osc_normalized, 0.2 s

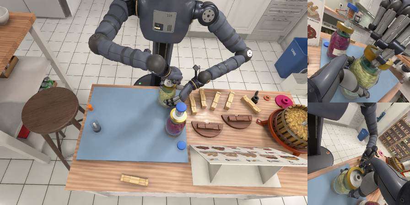R 447 76 194, 0 0 -100, -64 77 0, 54, tips 15 -1 125, 15 92 125, 6 44 74, -10 40 66, -22 39 60. L 451 75 95, -2 -91 -41, -100 3 0, 89, tips 15 8 124, 21 -96 126, 4 -95 125, -12 -95 121, -28 -90 109. Base. Camera 999 43 874, -53 -4 -85, -14 99 4

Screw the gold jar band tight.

[0.000, 0.000, 0.000, 0.000, 0.000, -0.037, -0.11, 0.000, -0.023, 0.000, 0.000, -0.032, 0.000, 0.000, 0.000, 0.000, 0.000, 0.000, 0.000, 0.000, 0.000, 0.000, 0.000, 0.000, 0.000, 0.000, 0.000, 0.000, -0.54, 0.000, 0.000, 0.000, 0.000, 0.000, 0.000, 0.000, 0.000, 0.000, 0.000, 0.000, 0.000, 0.000, 0.000, 0.000, 0.000, 0.000, 0.000]
